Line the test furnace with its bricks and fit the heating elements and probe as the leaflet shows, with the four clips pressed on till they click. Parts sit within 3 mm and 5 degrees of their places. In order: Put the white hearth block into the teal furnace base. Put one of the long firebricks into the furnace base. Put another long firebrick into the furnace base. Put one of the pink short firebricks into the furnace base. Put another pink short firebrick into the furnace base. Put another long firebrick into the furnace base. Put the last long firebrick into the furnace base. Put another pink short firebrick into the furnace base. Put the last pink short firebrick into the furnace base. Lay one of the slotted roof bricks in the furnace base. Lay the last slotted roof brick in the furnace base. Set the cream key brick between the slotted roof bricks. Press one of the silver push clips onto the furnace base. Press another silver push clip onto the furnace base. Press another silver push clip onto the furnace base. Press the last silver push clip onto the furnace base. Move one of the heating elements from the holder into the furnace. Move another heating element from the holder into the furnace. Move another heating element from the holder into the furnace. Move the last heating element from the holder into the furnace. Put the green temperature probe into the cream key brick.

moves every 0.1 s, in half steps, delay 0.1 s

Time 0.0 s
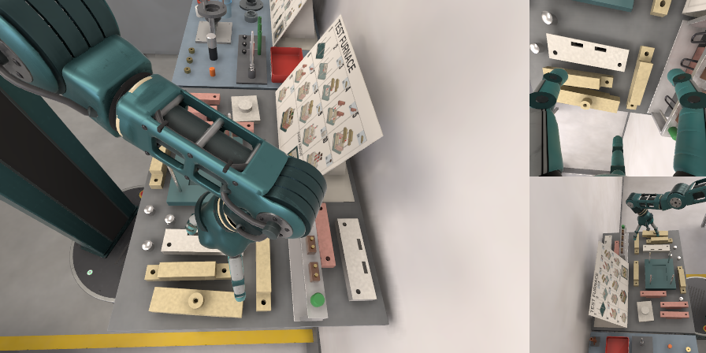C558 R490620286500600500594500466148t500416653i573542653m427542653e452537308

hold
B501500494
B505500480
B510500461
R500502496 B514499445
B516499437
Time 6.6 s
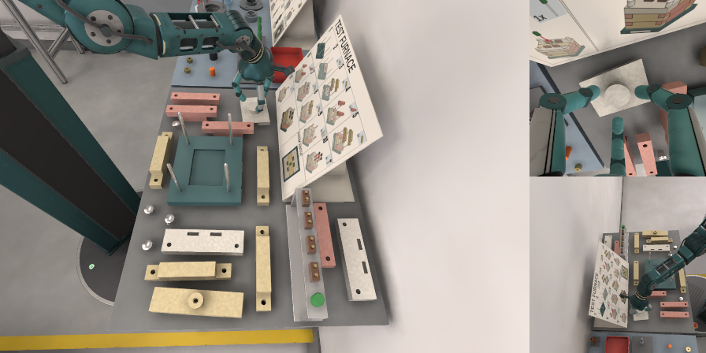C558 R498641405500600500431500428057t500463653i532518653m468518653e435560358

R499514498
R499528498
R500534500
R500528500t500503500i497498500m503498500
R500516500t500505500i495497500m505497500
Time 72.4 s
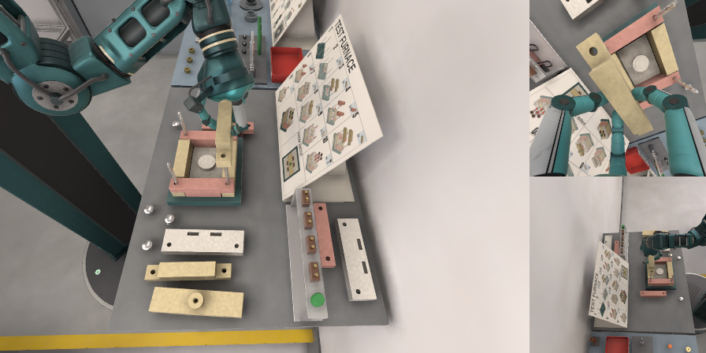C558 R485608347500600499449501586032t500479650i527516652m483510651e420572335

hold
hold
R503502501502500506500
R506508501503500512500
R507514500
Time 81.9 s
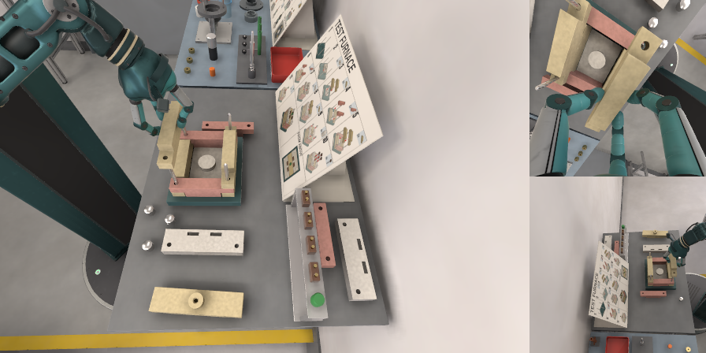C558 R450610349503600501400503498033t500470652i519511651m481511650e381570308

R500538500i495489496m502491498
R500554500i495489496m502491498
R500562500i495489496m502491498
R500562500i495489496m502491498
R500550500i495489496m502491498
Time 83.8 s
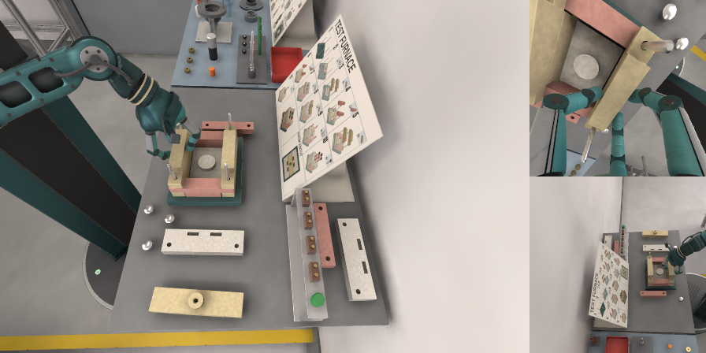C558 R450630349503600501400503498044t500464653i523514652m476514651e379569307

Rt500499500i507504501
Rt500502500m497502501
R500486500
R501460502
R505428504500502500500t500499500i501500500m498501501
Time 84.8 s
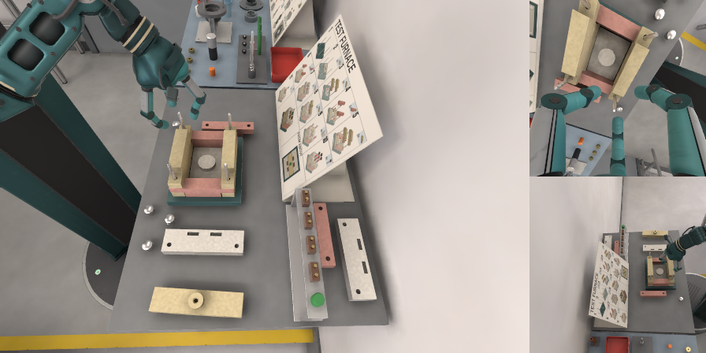C558 R457605356502600501401502511056t500464653i531518653m469518652e390573315

R579508587499540503500
R576538582499538503500
R563566569501532502500
R549590552500526500500
R534606535500518500500
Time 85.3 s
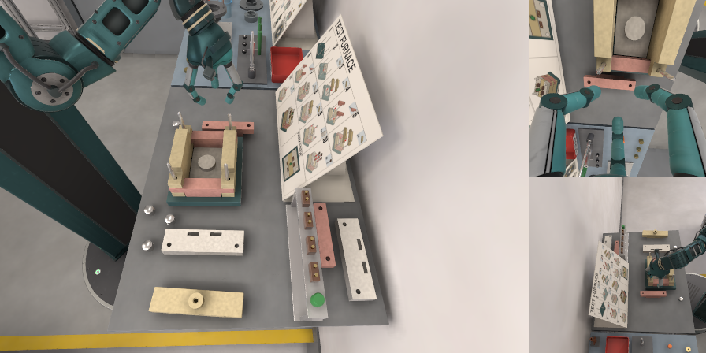C558 R475613376500600500409500542056t500464653i531518653m469518652e414573337

R518610521502510499500
R509600511
R502578503502502499500
R500550500
R499522498
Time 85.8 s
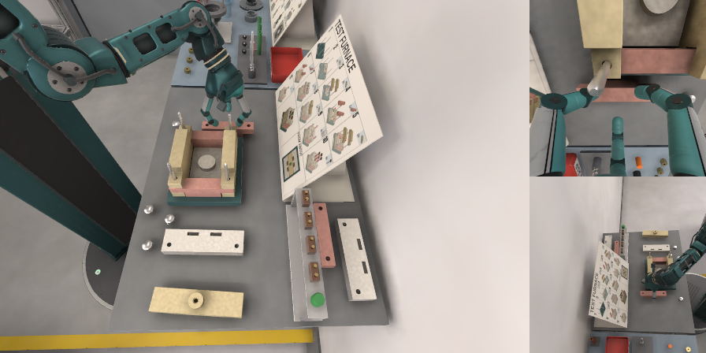C558 R479638381499600500413499548056t500464653i531518653m469518652e419572342

R499506498
hold
hold
R498518501
R498536501
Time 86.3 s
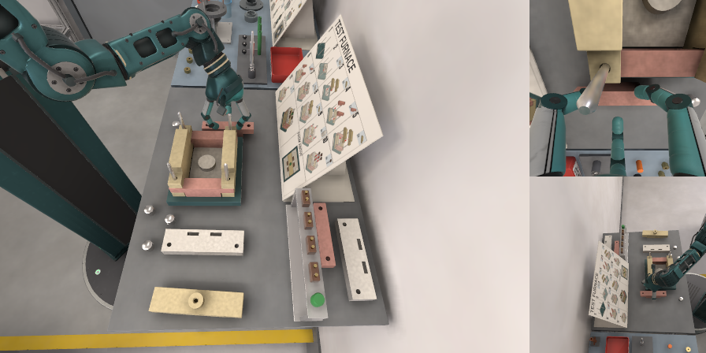C558 R479639381500600500412500548056t500464653i531518653m469518652e418572342

R498536501
R501524502
R499518503
R499518503t500503500i497498500m502499500
Rt500505500i495497500m504498500
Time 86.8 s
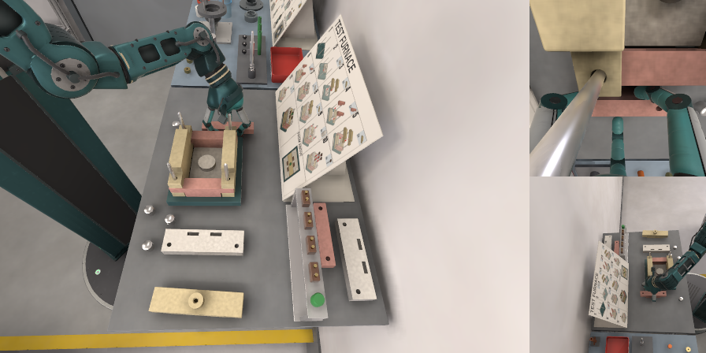C558 R479646381500600500412500548056t500464653i531518653m469518652e419571343

R500504500t500505500
Rt500506500i495497500m504498500
Rt500506500i495497500m504498500
R500500500t500506500i495497500m504498500
Rt500501500i495497500m499500500
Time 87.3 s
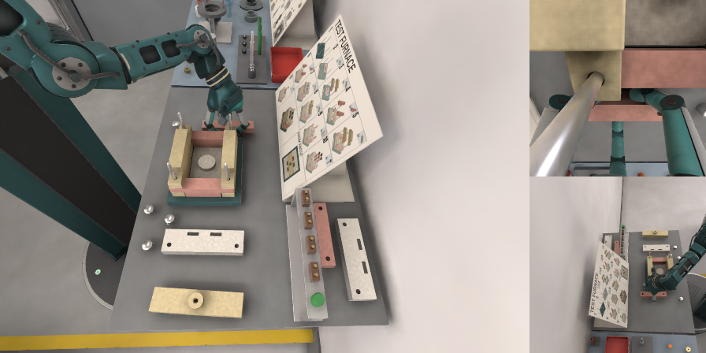C558 R479647381500600500412500548041t500472653i524514653m473515652e420571344

Ri494497500
Ri494497499
Rt500504499i496498498m504498499
Rt500508497i493496496m509495497
Rt500510496i489494494m513492495
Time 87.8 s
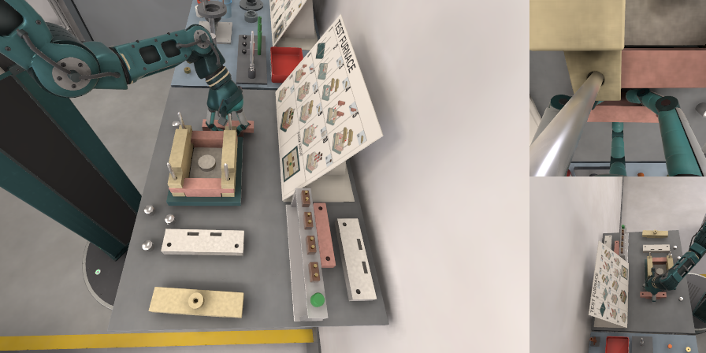C558 R479647381500600500412500548036t500476652i519511652m473516652e420571344

R500494500
R500472500
R499444498
R500412496
R499390491t500505498i491495496m514492495
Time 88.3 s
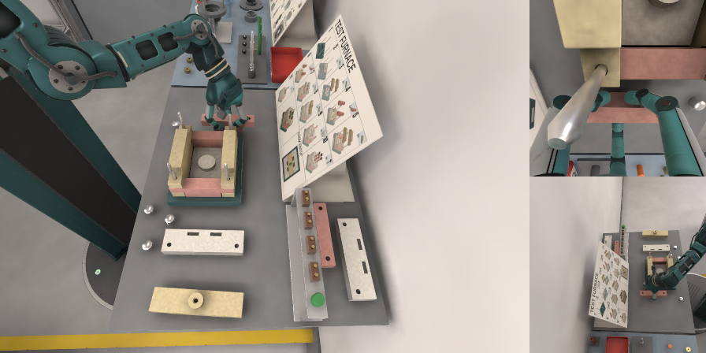C558 R479637381500600500412500548032t500479650i517510651m473516652e418572342

R496380483t500506498i489494495m515491495
R494380473500500500500t500507497i488493494m517490493
R493384459
R490394443
R483412421
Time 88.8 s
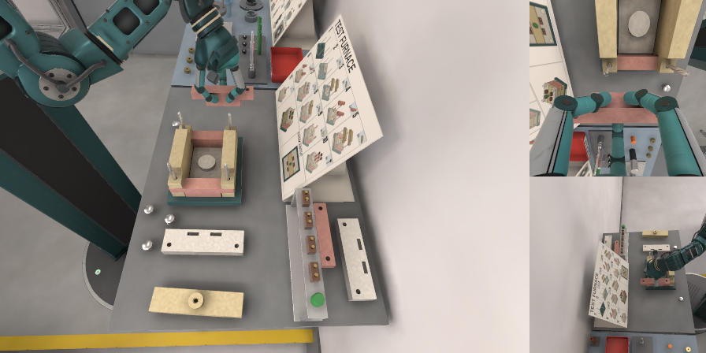C558 R478610374501600501412500548030t500481650i516509651m472516653e417573339

R480436401
R478468386
R476492380
R474506377
R474514381
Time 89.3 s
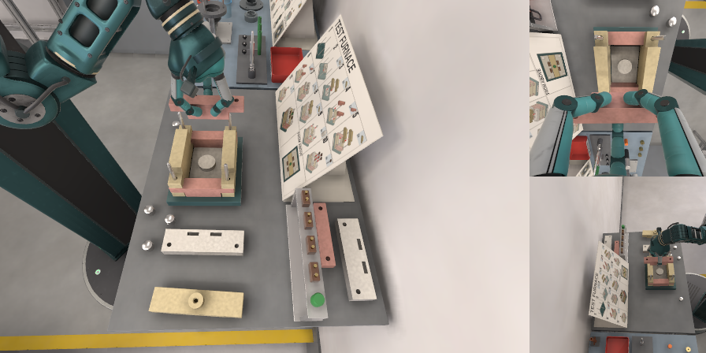C558 R472599344500600501412499548030t500481650i516509651m472516653e405575327

R478534398
R483554418
R489562450
R495556477
R500534496
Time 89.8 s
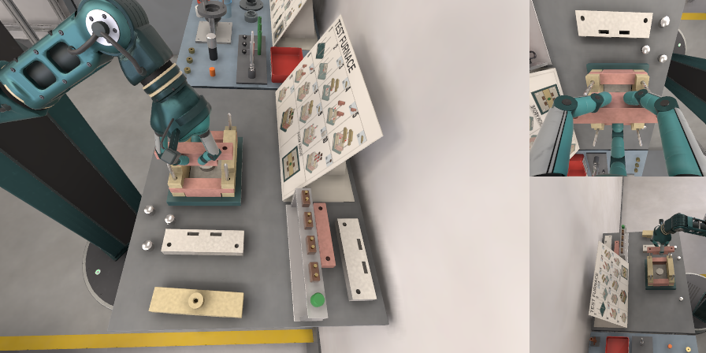C558 R468610327500600501412499548030t500481650i516509651m472516653e392574324

R500512500
hold
R500500500
hold
R500504496507500500500
R497510492512500500500
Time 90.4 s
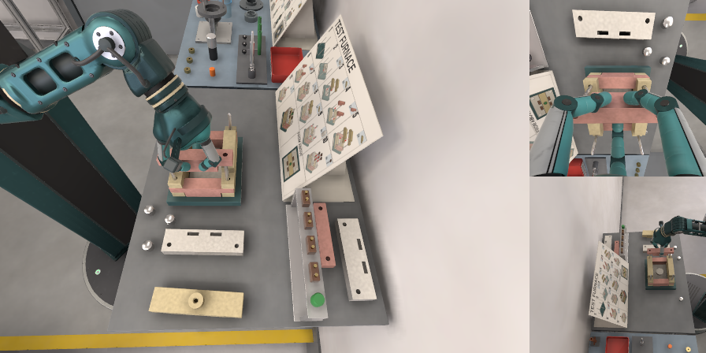C558 R468613326500600501412500548030t500481650i516509651m472516653e390574324

R497516492510502501500
R498522497
R500528500
R500538500
R500548500
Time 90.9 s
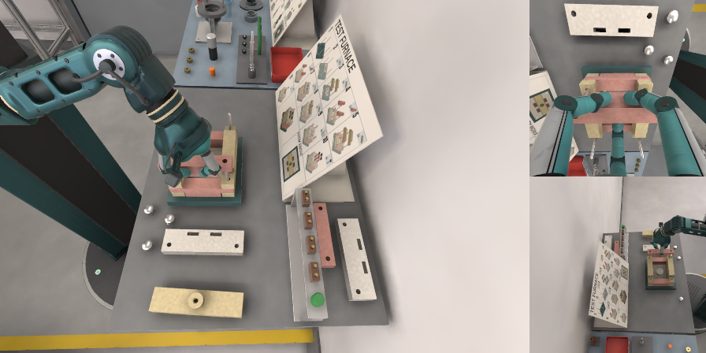C558 R468618325499600506413496549030t500481650i516509651m472516653e388573324

R500556500
R500548500
R500532500
R500516500
hold
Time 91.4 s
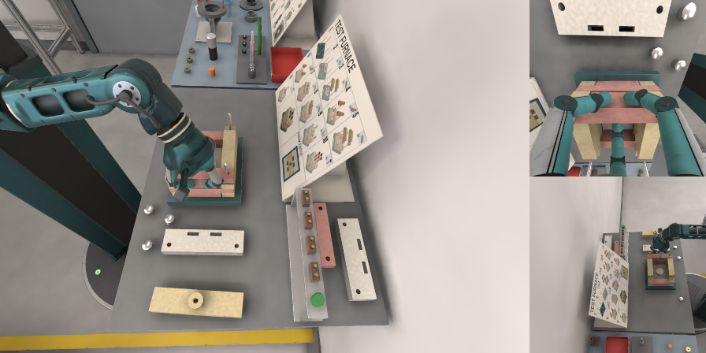C558 R468630325499600506413496549030t500481650i516509651m472516652e387573324

hold
Rt500505498
Rt500500499i496497498m512493496
Rt500490502i507504501m503498499
Rt500483503i515509502m497502500
Rt500483503i516509502m496503500
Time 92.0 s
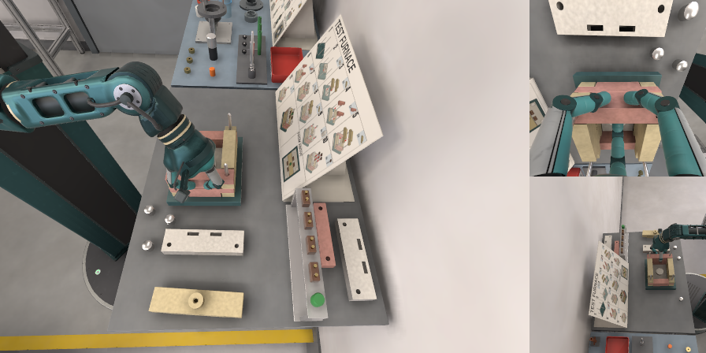C558 R468630325500600506413497549033t500478650i517510651m472516653e387573324

Rt500491501i513507501m495503500
Ri505503500m497501500
Ri501500500
R500496500
R500472500
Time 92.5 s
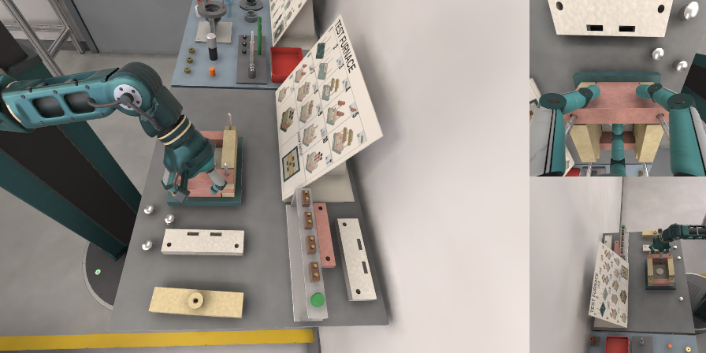C558 R468630325500600506413497549059t500463653i533519652m467519653e387573324

R502442499t500497500i502501500m498501500
R511412495t500492500i507504500m493504500
R523396488500502500500t500487500i512507500m488507500
R543394478499508498500
R561402469499510498500
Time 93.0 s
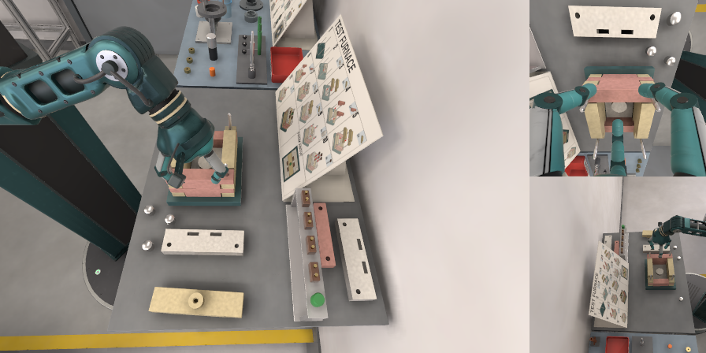C558 R470614324500600506413497549074t500455653i539522653m461522653e391574325

R581420460497512499500m498501500
R596436453497516499500
R604452448499518498500
R607462444498518497500
R607466444498518497500
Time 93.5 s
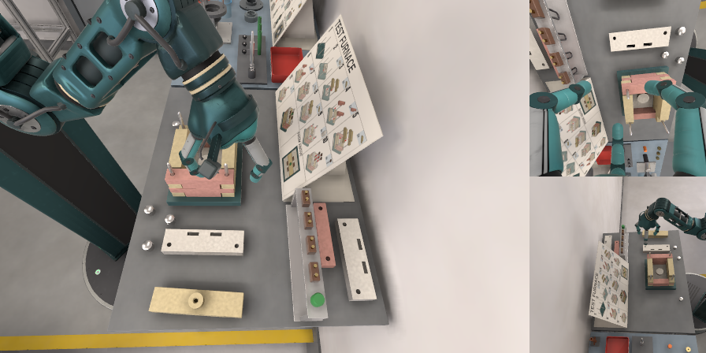C558 R491595314503600505420499560086t500449653i545526652m456526653e420573325

R605466445497518495500
R607468444497518495500
R608468446498518494500
R608468446498518494500
R608468446498518494500
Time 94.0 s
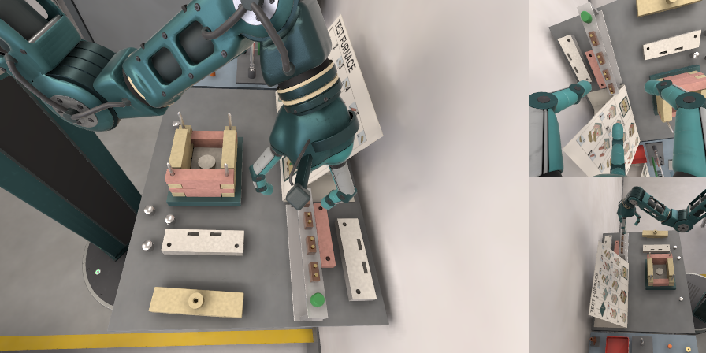C558 R519586300506600503430502572086t500449653i545526652m456526653e447562319

R608468446498518494500
R608468446498518494500
R603468446498516494500
R597470451498516494500
R578476462498512494500
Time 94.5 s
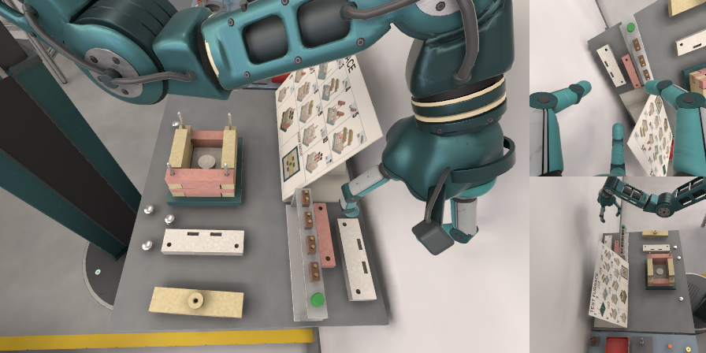C558 R546578286509600502442504582086t500449653i545526652m456526653e469542312

R557484473498508494500
R529492486498506497500
R511498495
R501500502499500498500
hold
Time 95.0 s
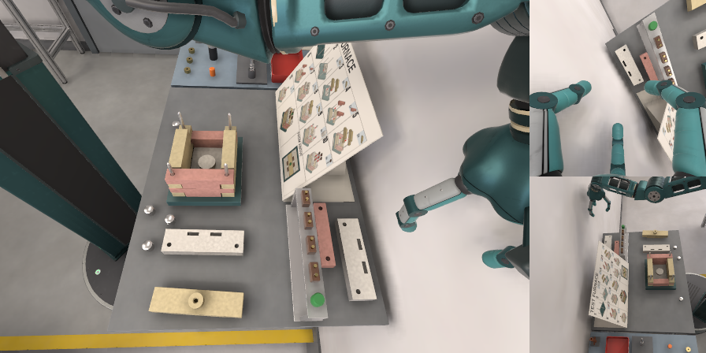C558 R559574280512599500449506586086t500449653i545526652m456526653e479525309

hold
R500502500
R500506500
R500512500e500512500
R500522500e500522500
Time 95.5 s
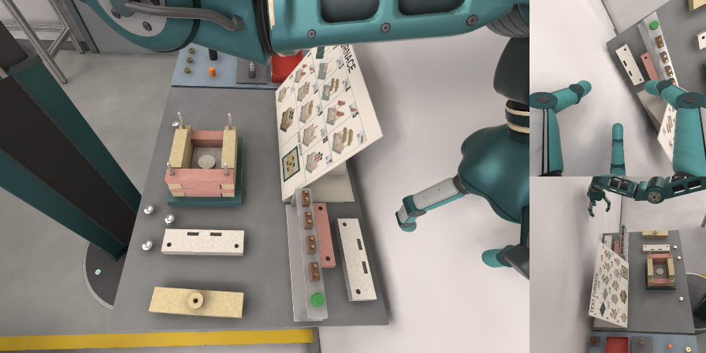C558 R559575280512599500448507585086t500449653i545526652m456526653e478527309

R500532500e502534499
R502538499e500540500
R500548500e500546500
R500554500e500546500
R500554500e500546500
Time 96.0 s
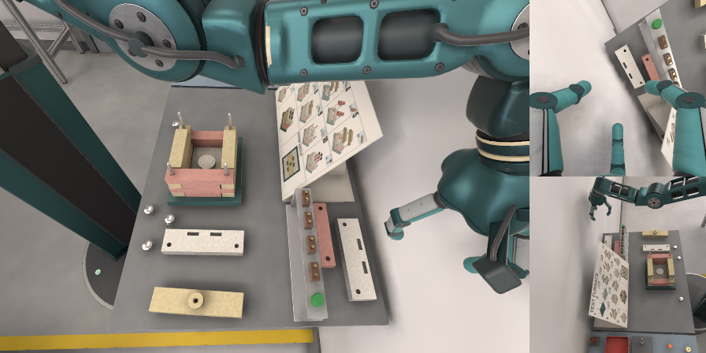C558 R559583280512599500448507585086t500449653i545526652m456526653e478535309

R500550500e500546500
R500544500e500546500
R500544500e500546500
R500544500e500546500
R500546500e500546500
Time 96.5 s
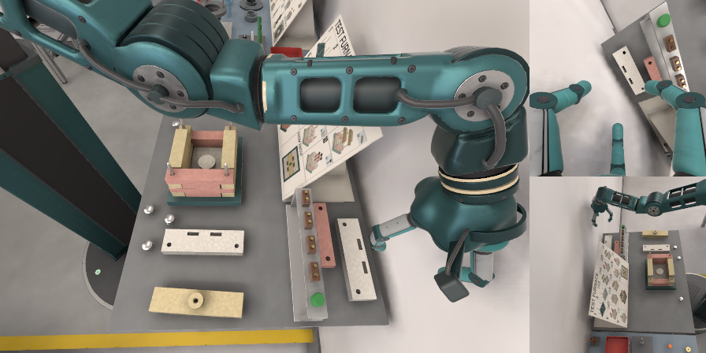C558 R559598280512599500448507585086t500449653i545526652m456526653e478549309

R500546500e500546500
R499544498e500546500
R499544498e500546500
R500546500e500546500
R500548500e500546500
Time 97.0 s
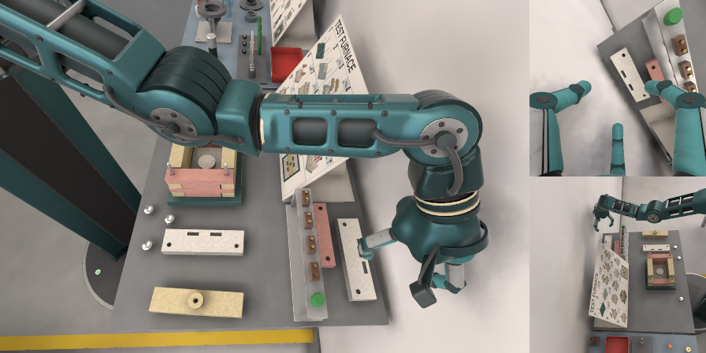C558 R559608280512599500448507585086t500449653i545526652m456526653e478558309

R500544500e500544500
R500540500e500542500
R500542500e500542500
R500544500e500544500
R500544500e500544500
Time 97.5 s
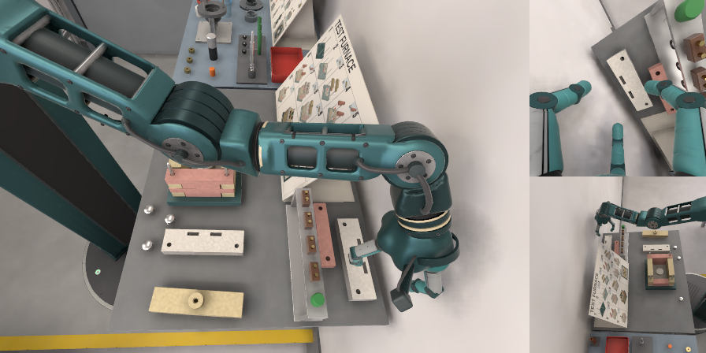C558 R559620280512599500448507585086t500449653i545526652m456526653e478570309

R500544500e500544500
R500542500e500544500
R500542500e500544500
R500542500e500544500
R500542500e500544500
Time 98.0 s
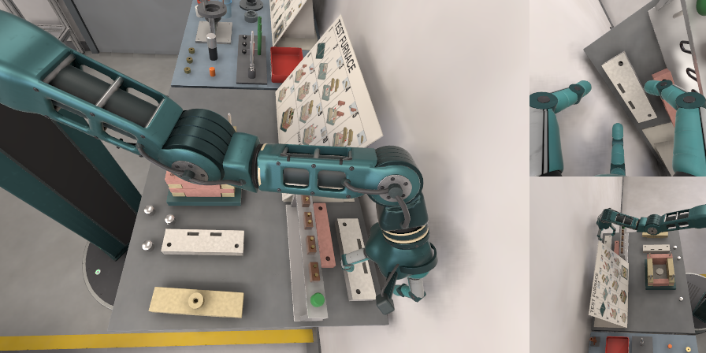C558 R559632280512599500448507585086t500449653i545526652m456526653e478583309

R500542500e500544500
R500536500e500544500
R500526500e500536500
R500516500e500524500
R500508500
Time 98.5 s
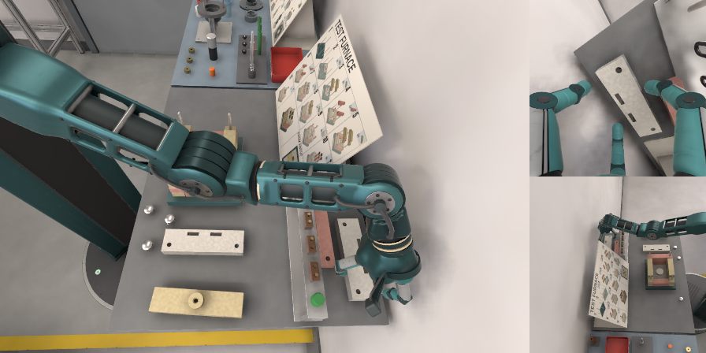C558 R559641280512599500448507585086t500449653i545526652m456526653e478592309

hold
hold
R500520500
R503538501
R504546500
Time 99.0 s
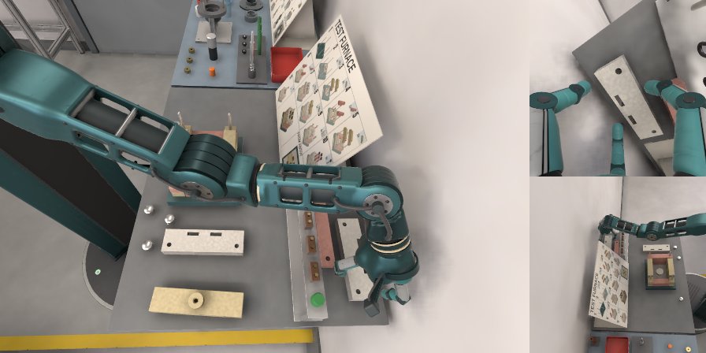C558 R559644280512599500448506585086t500449653i545526652m456526653e478593309

R504538500
R503524501
R500510500
hold
Rt500503500i498499500m502499500
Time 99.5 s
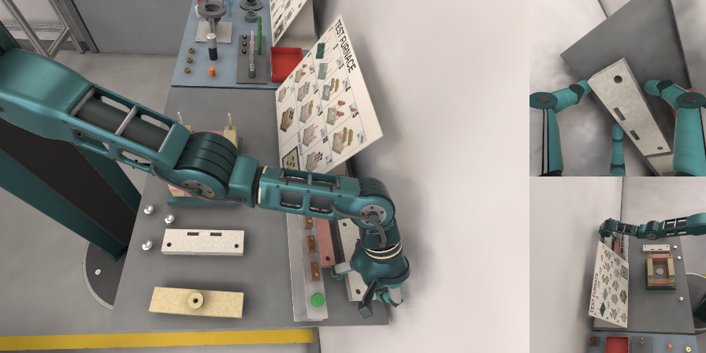C558 R560650280512599500448506585086t500449653i545526652m456526653e479592309

Rt500505500i496497500m504498500
Rt500505500m504498500
Rt500505500i496497500m504497500
Rt500505500i496498500m504497500
Rt500505500i496498500m504497500
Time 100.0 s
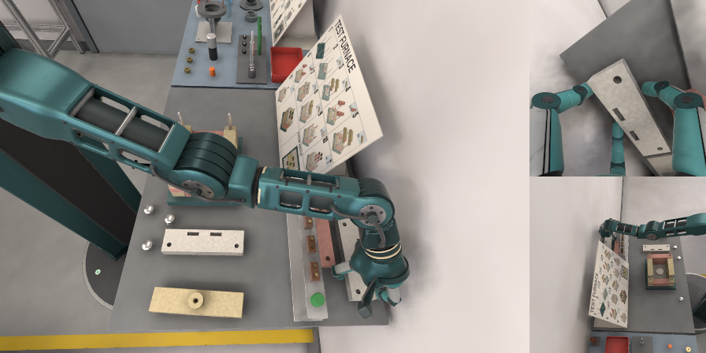C558 R560650280512599500448506585074t500456653i540523652m461523653e479592309

Rt500505500i496498501m505497500
Rt500500499i500500501m505497500
Rt500499500m505497500
Rm505497500
Rm505497499
Rm506497499
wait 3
Rm506497500
hold
Rm506497499
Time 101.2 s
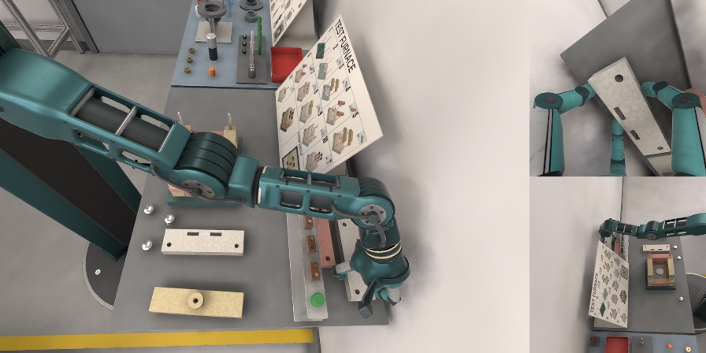C558 R560650280512599500448506585069t500457653i540523653m466519653e479592309

Ri499500500m507496499
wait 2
Ri499500500m507496499
hold
Rm507496499
Ri499500500m507496499
Rm507496499
Rm508496499
Ri499500500m508495499
hold
Ri499500500m509495498
Ri499500500m509495498
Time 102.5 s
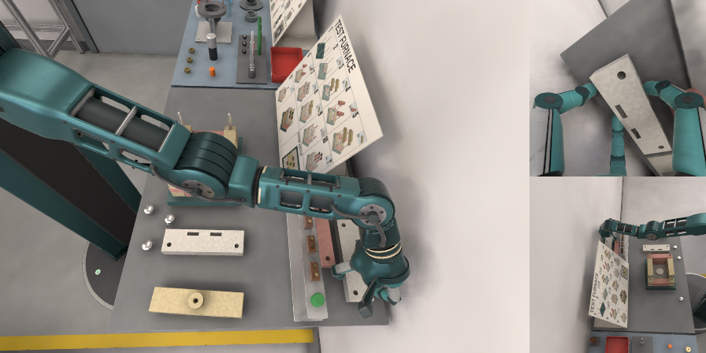C558 R560650280512599500448506585066t500457653i544525652m474515654e479592309

Ri499500500m509495498
Ri499500500
Ri499500500m509495498
Ri499500500
Ri499500500m508495498
Ri499500500m508495498
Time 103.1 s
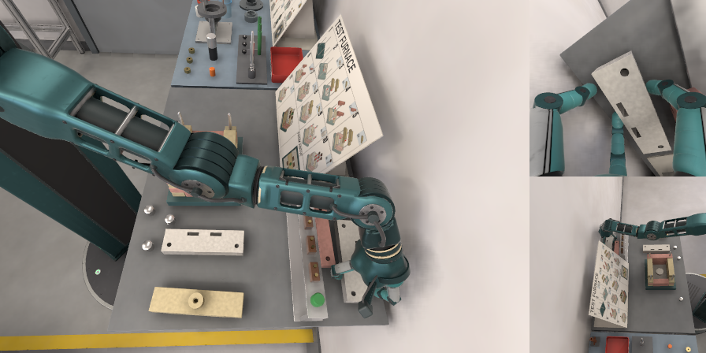C558 R560650280512599500448506585065t500457653i546527652m478513654e479592309

Ri499500500m508495498
Rm508495498
Ri499500501m508495499
Rm508495499
Ri499499501m509495498
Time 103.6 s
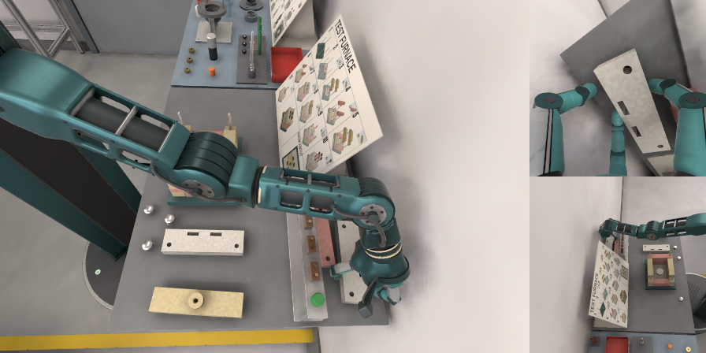C558 R560650280512599500448506585063t500457653i549528652m483510655e479592309

Ri499500500m510494497
Rm510494497
Ri499500500
Rm509495498
Ri499499501m509495498
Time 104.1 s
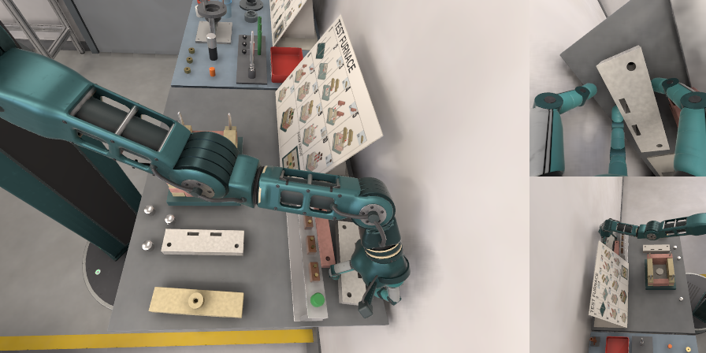C558 R560650280512599500448506585061t500457653i552530652m488507655e479592309

Rt500507499i490494501m512493493
Rt500515497i480488499m519489487
Rt500518494i472484496m524486481
Rt500512496m522488484
Ri472484497
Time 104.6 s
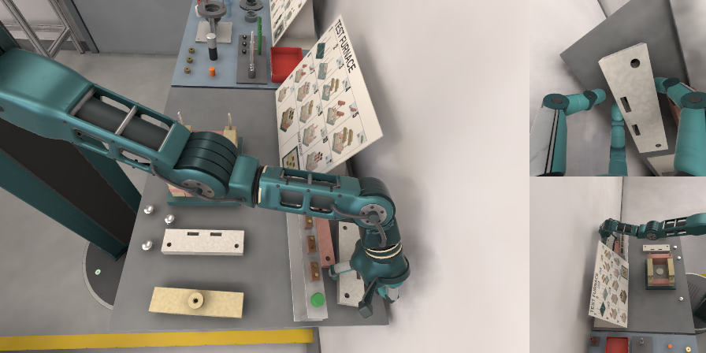C558 R560650280512599500448506585045t500475648i552530652m494503652e479592309

Rt500501500
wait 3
R500502500
R500494500e499490498
R502480499e499476498
R502462499e499462498
R500450500i471483496m517490486e499458498
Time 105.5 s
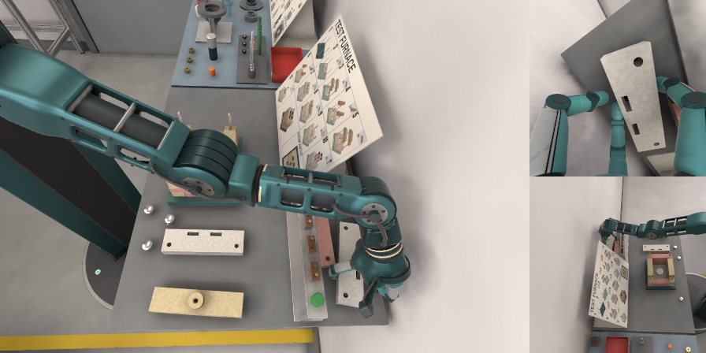C558 R560648280512599500448506585044t500476648i554531652m496502651e479588309

R500438500e500452500
R500440500m517490487e502452499
R500448500e502454499
R500454500e502454499
R500454500e502454499
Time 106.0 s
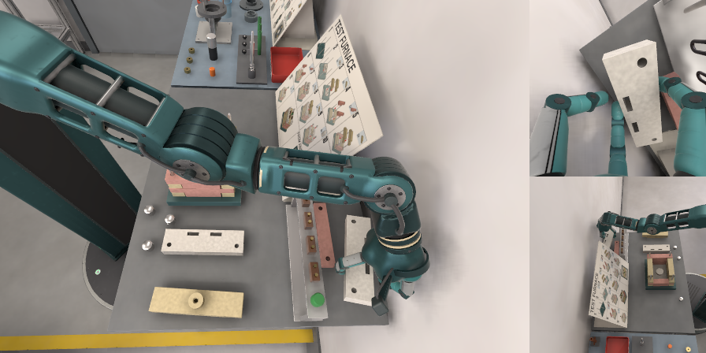C558 R560634280512599500448507585044t500476648i554531652m497502650e479576309

R500454500e502454499
R498456501e500456500
R498454501e500454500
R498450501e502452499
R500452500e502450499
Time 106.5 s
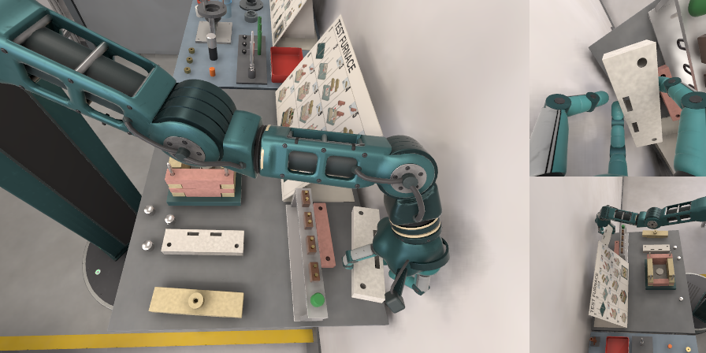C558 R560623280512599500448507585044t500476648i554531652m497502650e479567309

R499452498e501450497
R499454498e501450497
R500460500e502450499
R498472501e502460499
R498486501e502480499
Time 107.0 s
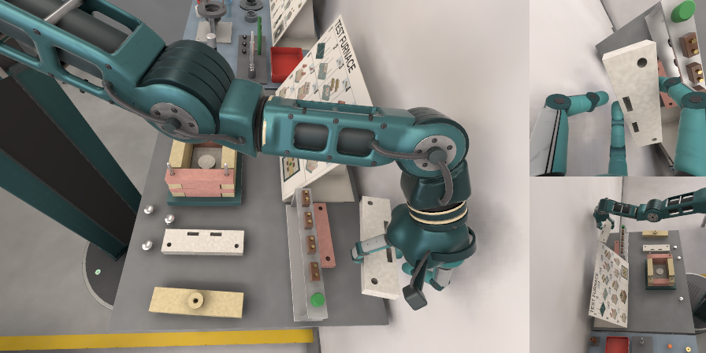C558 R560612280513599500448507585044t500476648i554531652m497502650e479554309

Re502496499
hold
hold
hold
hold
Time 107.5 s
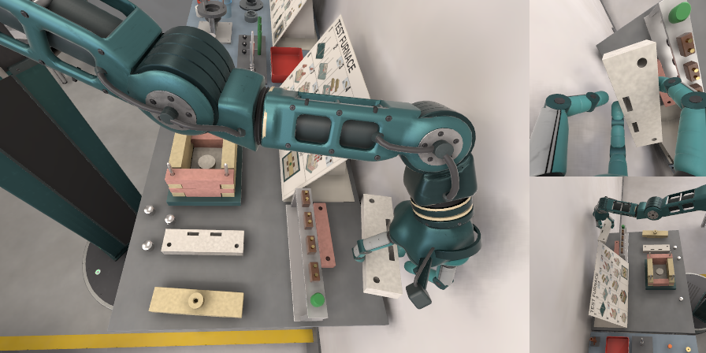C558 R560610280512599500448507585044t500476648i554531652m497502650e479552309

hold
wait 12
R473500498501500502500
R444502498
R414504495500500504500
R398502496500500504500
